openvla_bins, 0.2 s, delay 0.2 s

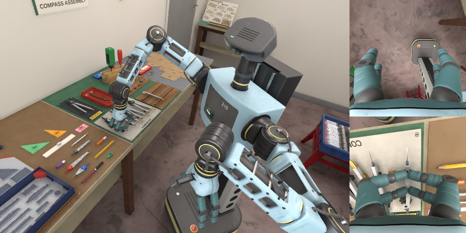R -263 59 1026, -11 77 62, -53 48 -69, 0, tips 19 -8 108, 19 7 108, -19 8 109, -19 -8 108. L 58 226 569, -12 77 62, -39 -61 69, 112, tips 19 66 131, 19 -66 131, -19 -66 131, -19 66 131. Base. Camera 731, 11 -77 -62

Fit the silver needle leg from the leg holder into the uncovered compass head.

128 130 130 128 128 128 0 128 128 128 128 128 128 128 128 128 128 128 128 128 128 128 128 128 128 255 128 128 128 128 128 128 128 128 128 128 128 128 128 128 128
